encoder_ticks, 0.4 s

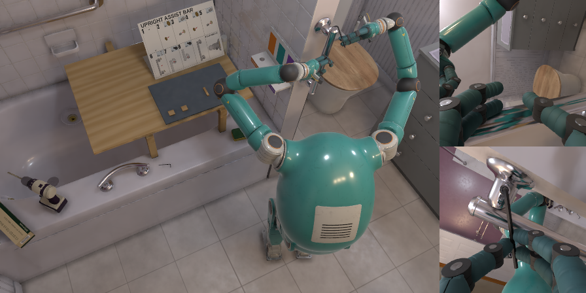R joints 113 61 -23 81 -28 79 -65, 445 -73 1289, -33 94 -10, 49 9 -87, 0, tips 0 -8 145, 12 7 147, -12 9 146. L joints 118 63 -25 131 -93 72 -134, 396 -16 1185, 46 -80 -39, -19 34 -92, 22, tips 0 20 145, 12 -19 147, -12 -19 146. Torso joints 339. Base. Camera -680 500 2329, 52 -4 -85, -5 -100 2
3329,2745,1790,2970,1728,2942,1305,0,0,-8,145,12,7,147,-12,9,146,3393,2769,1767,3542,987,2871,521,22,0,20,145,12,-19,147,-12,-19,146,339,0,0,2048

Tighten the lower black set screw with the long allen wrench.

3326,2743,1791,2970,1725,2942,1297,0,0,19,129,12,-19,132,-12,-15,133,3391,2769,1768,3540,988,2871,519,22,0,20,145,12,-19,147,-12,-19,146,339,0,0,2048
